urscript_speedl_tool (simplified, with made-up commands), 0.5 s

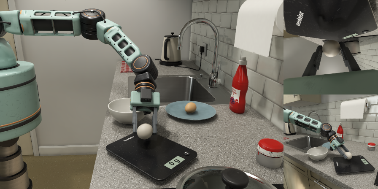R 8 324 609, -1 63 -78, 100 8 5, 45. Camera 387, 0 32 95, 100 0 0

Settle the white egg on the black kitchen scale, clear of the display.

speedl(in_tool([0.016, 0.003, 0.017, 0.00, -0.05, -0.02]), a=5)
rq_move(118)
